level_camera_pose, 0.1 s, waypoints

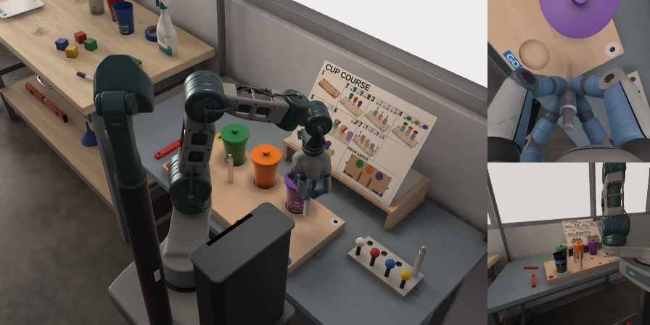R 180 1053 1020, 1 100 0, 84 -1 -54, 12, tips 0 -16 156, 15 0 155, 0 16 155, -16 0 155. Base. Camera 1226, 0 68 74, 100 0 0
R545763505501600500584499446012t500500500i500500500m500500500r500500500 B500500500

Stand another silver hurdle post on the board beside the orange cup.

R538763509500600500582500443000t500511495i483500491m500483491r517500491
